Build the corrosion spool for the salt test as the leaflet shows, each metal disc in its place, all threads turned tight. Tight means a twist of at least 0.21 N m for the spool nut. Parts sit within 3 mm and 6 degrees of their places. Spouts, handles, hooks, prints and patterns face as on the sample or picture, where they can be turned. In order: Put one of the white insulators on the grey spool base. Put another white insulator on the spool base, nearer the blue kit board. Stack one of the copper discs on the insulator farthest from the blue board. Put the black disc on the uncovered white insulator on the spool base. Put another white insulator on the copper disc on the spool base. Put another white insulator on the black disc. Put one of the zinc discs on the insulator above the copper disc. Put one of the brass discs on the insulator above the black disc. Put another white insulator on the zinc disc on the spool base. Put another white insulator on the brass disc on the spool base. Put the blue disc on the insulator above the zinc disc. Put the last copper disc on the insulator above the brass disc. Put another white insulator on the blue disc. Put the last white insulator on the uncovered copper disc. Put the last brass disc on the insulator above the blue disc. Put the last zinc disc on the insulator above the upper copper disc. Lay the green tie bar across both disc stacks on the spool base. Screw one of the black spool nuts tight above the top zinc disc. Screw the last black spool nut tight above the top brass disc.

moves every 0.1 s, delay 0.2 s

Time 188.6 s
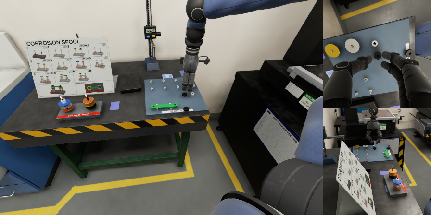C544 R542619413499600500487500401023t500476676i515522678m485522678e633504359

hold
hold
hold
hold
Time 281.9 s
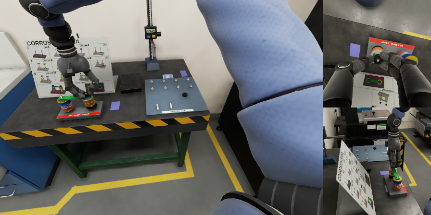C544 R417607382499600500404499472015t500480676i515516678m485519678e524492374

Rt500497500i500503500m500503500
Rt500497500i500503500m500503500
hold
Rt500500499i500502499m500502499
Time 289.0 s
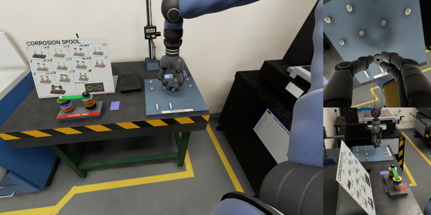C544 R510616406501600500596499474016t500480676i515518678m485518677e605495371

R447484487499478501500t500511496i500490497e457487507
R448485487499479501500e457488505
R448485487500479500500e456488504
R448484486500479500500e455488502
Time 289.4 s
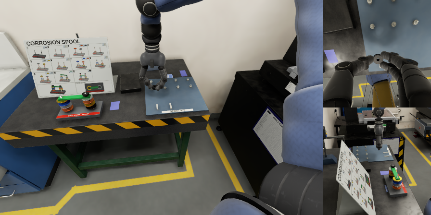C544 R488609401500600499600500505016t500480676i515518678m485518678e586487373

R447484486500479501500e456488500
R448485487500479501500
R449484487500479501500
R448484487500479501500
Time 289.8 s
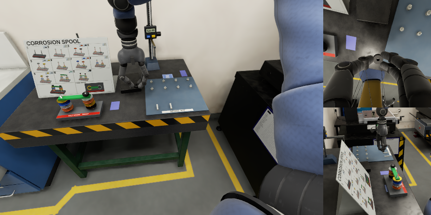C544 R467603395500600499594500535016t500480676i515518678m485518678e566481372

R448485487501479501500
R448486486500479501500e452489491
R447487486500478500500e451490489
R447490486500478500500e450494489
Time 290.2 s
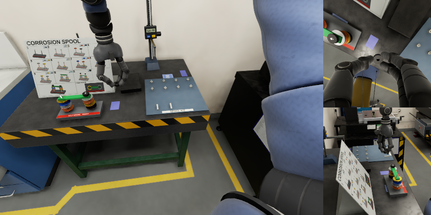C544 R445597390500600500579500562016t500480676i515518678m485518678e546476369

R446496486500478501500e451500490
R446499487500478501500
R447501487501478501500
R447501486501479501500
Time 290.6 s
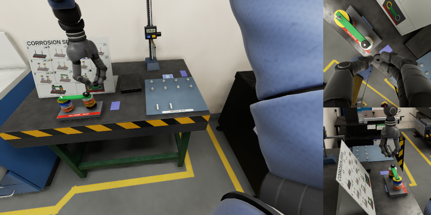C544 R423595384500600499555501584016t500480676i515518678m485518678e525474363

R449501486500479501500
R452501487500481501500
R463501490501485501500
R475501493501490501500
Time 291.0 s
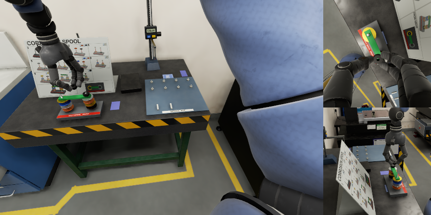C544 R402596379500600499527501596016t500480676i515518678m485518678e505476356

R488499496500495501500
R496499499500498501500
R500499499
hold
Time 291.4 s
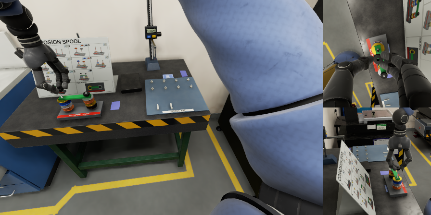C544 R393596377500600499514501599016t500480676i515518678m485518678e499476353

hold
hold
R494504500
R489509500
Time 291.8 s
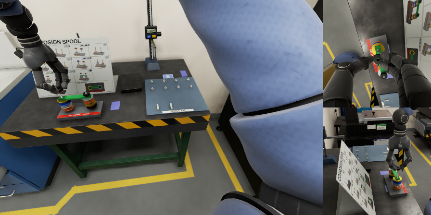C544 R393596377499600500514501599016t500480676i515518678m485518678e499476353

R490511499
R495510499
R500508499
R501508499
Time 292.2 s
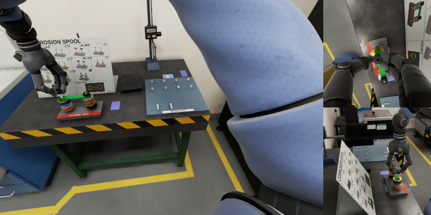C544 R390601377499600499514501599016t500480676i515518678m485518678e496479354

R500508499
R500509499
R500506498
hold
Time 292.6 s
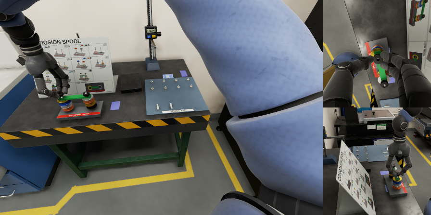C544 R390605377499600500514501599016t500480676i515518678m485518678e495481355

hold
hold
R500500499500513500500
R499500499500527499500
R499500499500541499500
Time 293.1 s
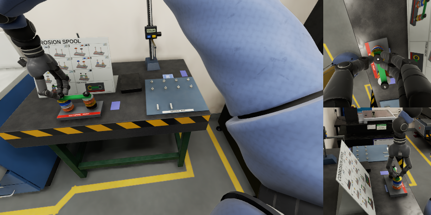C544 R390605377499600500515500599016t500480676i515518678m485518678e496482356

R499500499500550500500
R499500499500554500500
R499500500500555500500
R499500500500555499500t500510497i500489496
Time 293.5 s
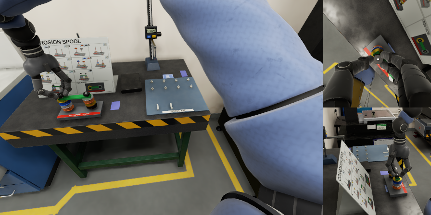C544 R389605377499600500569501572016t500480676i515518678m485518678e497490362

R499500500500555499500e498521511
R499500500500555500500
R499500500500555500500
R500500500500554500500
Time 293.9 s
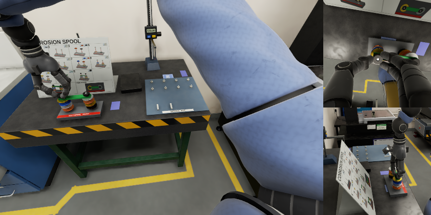C544 R389605378500600500600500502016t500480676i515518678m485518678e497498367

R500500500500552499500
R500500500500552499500e498518507
R500500500500552500500
R501500500500552500500
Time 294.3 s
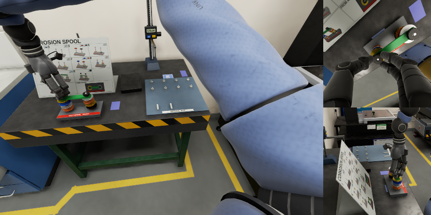C544 R389605378500600500573500432016t500480677i515518678m485518678e497505371

R501500500500552500500e498515506
R501500499500552499500e497510503
R501500499500551500500e498506502
R501500499500550500500e498504501
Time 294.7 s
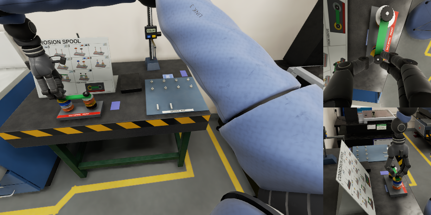C544 R389605379499600500507500400016t500480676i515518678m485519678e498510373

R501500499500549500500e498503500
R501500499500549500500e498502500
R501500498500549500500e498502500
R501500498500550500500e498503501
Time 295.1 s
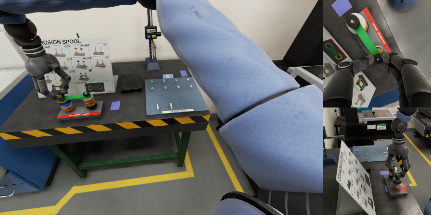C544 R390605378499600500433499426016t500480676i515518678m485519678e499510374

R501500498500550500500e499503501
R500500498500549500500e498502500
R500500498499549500500e498502500
R500500498499549500500e498504501
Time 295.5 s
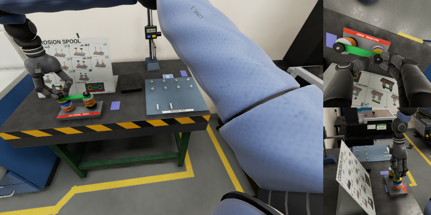C544 R390605378499600500401499488016t500480676i515518678m485518678e499510374

R500500498500549500500e497503500
R500500498500550500500e497502500
R500500498500545500500e497497498
R500500498500536500500e497488494
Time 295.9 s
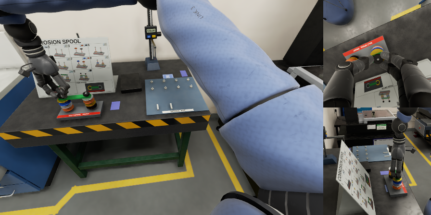C544 R390605378499600500412499548016t500480676i515518678m485518678e499510374

R500500498500524500500e497487493
R500500498500511500500
hold
hold
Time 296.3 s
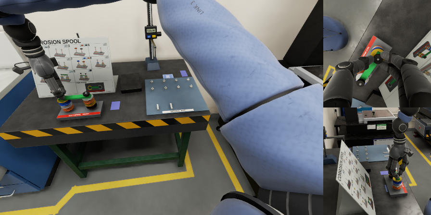C544 R390605377499600500443500582016t500480676i515518678m485518678e499506372

hold
R500500498500499500500t500505498i500494498m500496499e497498498
R500500499500498500500t500499500i500499500m500499500e497494496
R500500499500497500500t500498500i500501500m500502500e497492495
R500500498500495500500t500497500i500503500m500503500e497494496
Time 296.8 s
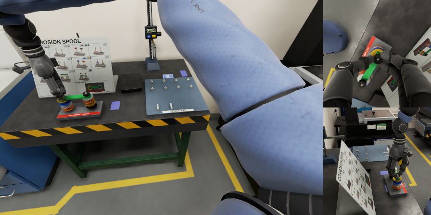C544 R390605377499600500443500582016t500480677i515518678m485519678e499504371

R501499498500486500500t500497500i500504500m500504500e497500499
R501499499500475500500t500496500i500505500m500505500
R500499500500463500500i500505500m500505500
R500498500501454500500m500503500e496486491
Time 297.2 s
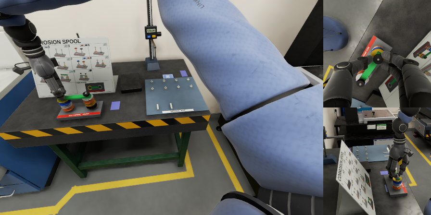C544 R390605377499600499432500573023t500476677i515522678m485522678e499502370

R500498499501449500500i500501500
R500498500500447500500e496484489
R500499500500447500500
R499499501500447500500e495483487
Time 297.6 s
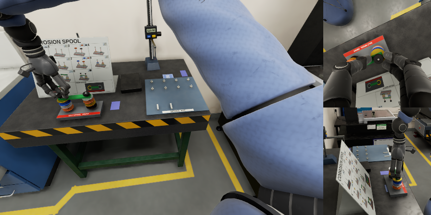C544 R390605378500600500401500516029t500474677i515526678m485525678e498495366

R499499500500447500500
R498498499500446500500
R499498499500446501500e493483484
R499498500500445501500
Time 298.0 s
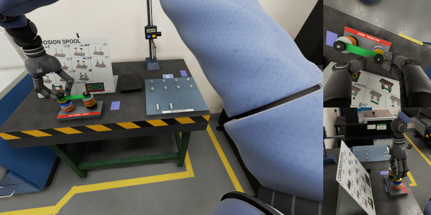C544 R390606378500600499425500434029t500474677i515525678m485525678e496488360

R499498499501445501500
R498499499501444500500e490483481
R498499499500444500500
R498498498500444500500e488483478
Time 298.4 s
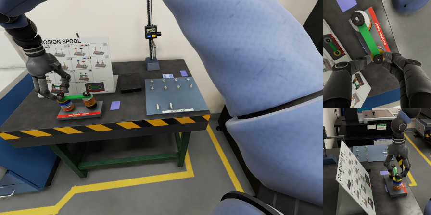C544 R390605378499600500484500401029t500474677i515525678m485525678e494479352

R499499498500444501500
R499498498500444501500
R499498498500444501500e488487477
R499498498500444501500
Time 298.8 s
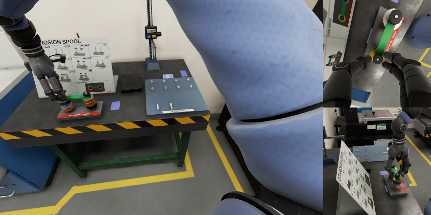C544 R389606378500600499561500421029t500474677i515525678m485525678e490472343

R499498497501444501500
R500498497501445501500
R500499498500446500500
R500499498500449500500
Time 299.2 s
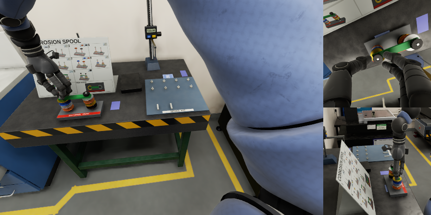C544 R389605378500600500600500500029t500474677i515525678m485525678e485466332

R501499498500450500500e493498491
R501498498500451501500e499500499
R501498498500453501500t500504500i500497500m500497500e501502503
R501499498500459500500t500505500i500495500m500496500e501504506
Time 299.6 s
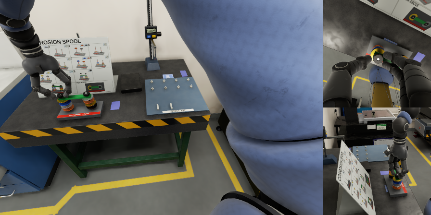C544 R389605377500600500580500561029t500474677i515525678m485525678e483464327

R501498498500468500500t500505500i500495500m500496500e503505509
R500499499500482500500t500505500i500495500m500496500e503506511
R500499499500495500500t500505500i500500499m500496500
R500499499500501500500t500500499m500496501e502506511
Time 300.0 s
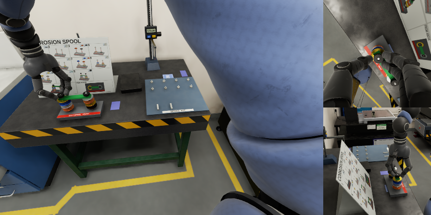C544 R390605377500600500537500593021t500478677i515522678m485522678e484464329

R500499499500504500500t500502499i500498499m500499500e504507513
R500499500500512500500t500505498i500493499m500497499e507512521
R499499499500522500500t500511496i500491498m500495497e510517528
R499499499500536500500t500510497
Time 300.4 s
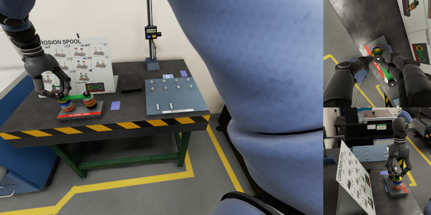C544 R389605377499600499540501592020t500479677i515522678m485520679e487466334

R499500499500547499500m500494498
R499499500500553499500t500510497i500493498m500494498
R499499500500554499500t500511496i500492498m500493498
R500500500500554499500i500491497m500492497
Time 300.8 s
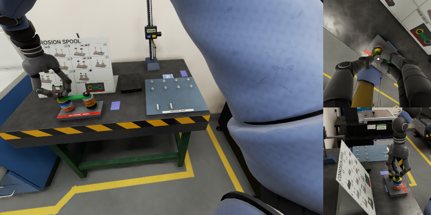C544 R389605377499600499582501557016t500481676i515520678m485519678e491473345

R500500500500554499500
R500499500500554499500
R501500500500554499500
R501500500501553499500
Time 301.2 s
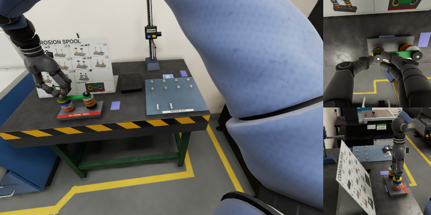C544 R389605378499600499598501482015t500481676i515520678m485519677e494481354

R501499499500553499500
R501500499500550500500e501520514
R501500499500546500500e500514509
R501499499500546499500e499512507
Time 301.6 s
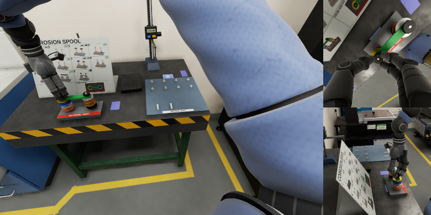C544 R389605378499600500558500419015t500481676i515519678m485518677e497489361

R501500499500549499500
R501500498500552499500
R501500498500552500500e501519511
R501500498500552500500
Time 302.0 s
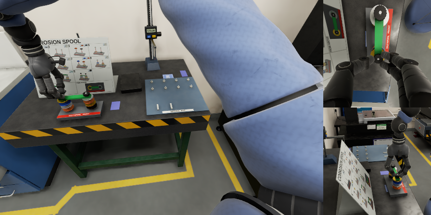C544 R390605379500600500493500400015t500481676i515519678m485518677e498495366

R501499497500551500500
R501500497499551500500
R500500497499551500500e499517508
R500500497500551499500
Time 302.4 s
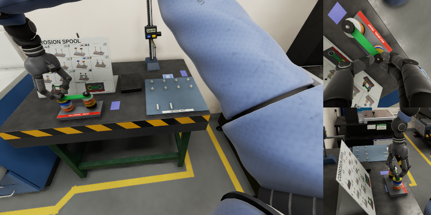C544 R390605378499600500421499439015t500481676i515519678m485519677e499502370

R500499496500551499500
R499500497500551500500
R499500497500549500500e498509503
R499500497500546500500e497498498
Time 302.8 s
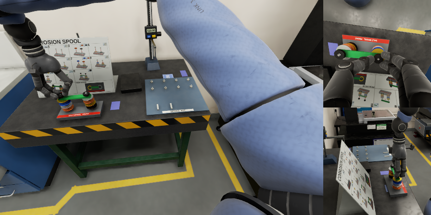C544 R391605378500600500400500499015t500481676i515520678m485519677e499509373

R498499497500546500500
R498500497500547500500e496509502
R499500498500544500500e497505501
R499499498500537500500e498493496
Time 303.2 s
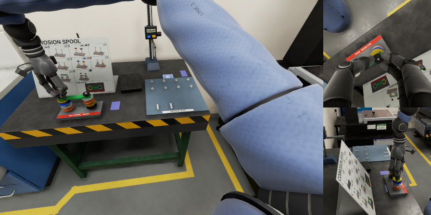C544 R390605377500600500422500563015t500481676i515520678m485519677e499510374

R499500498500525500500e497487493
R499499498500512500500
hold
hold
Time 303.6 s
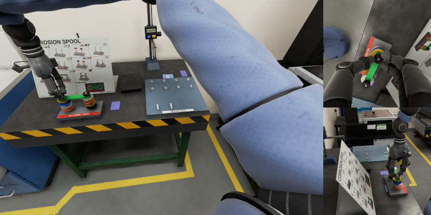C544 R390605377500600500458500591015t500481676i515520678m485519677e498506371

hold
Rt500506498i500496499m500496499e498498498
R499500499500498500500t500501500i500499500m500499500
R499500499500497500500t500499500i500501500m500501500e498496497
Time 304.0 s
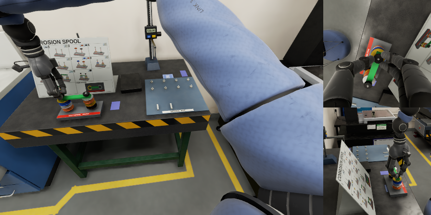C544 R390605377500600499459500591015t500481676i515520678m485519677e498505371

R500500499500496500500t500497500i500503500m500503500
R500500499500488500500t500497500i500504500m500504500
R500500499500476500500t500496500i500504500m500504500
R500499499501463500500m500503500e498490494
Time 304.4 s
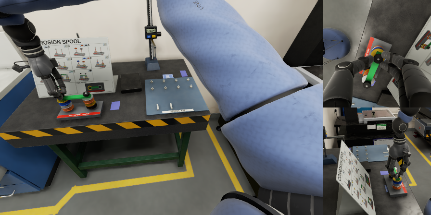C544 R390605377500600499451501587021t500478677i515523678m485521677e498503370

R500498500501454501500t500497500i500501500
R500497500500450500500e498484490
R501498500500448500500t500498500
R500499500500447500500e496484488
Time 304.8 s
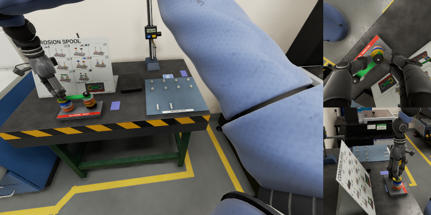C544 R390606377499600500414500551027t500475677i515525678m485524678e498497367

R500499501500447500500
R499499500500446500500m500501501e494483486
R498499499500446501500
R498498500500446501500e493482484
